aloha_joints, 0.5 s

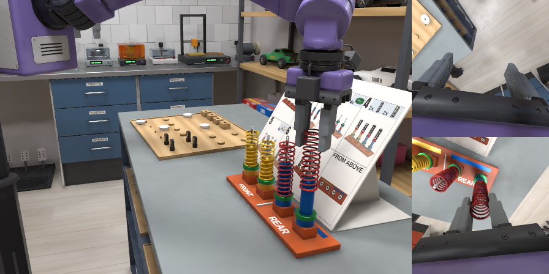R joints 144 66 -95 54 68 -82 105, 18 -827 1017, 0 0 -100, -24 -97 0, 32. L joints 155 13 23 102 -4 -72 49, 490 165 1153, 0 0 -100, 0 100 0, 94. Torso joints 837. Base. Camera -593 -950 1220, 83 45 -31, 48 -88 0
[2.706, 0.232, 0.402, 1.776, -0.070, -1.259, 0.847, 1.00, 2.521, 1.157, -1.666, 0.941, 1.181, -1.426, 1.829, 0.34, 0.837, 0.000, 0.000, 0.000]

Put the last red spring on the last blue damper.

[2.706, 0.234, 0.400, 1.777, -0.071, -1.258, 0.846, 1.00, 2.468, 1.236, -1.548, 0.916, 1.113, -1.316, 1.803, 0.23, 0.837, 0.000, 0.000, 0.000]
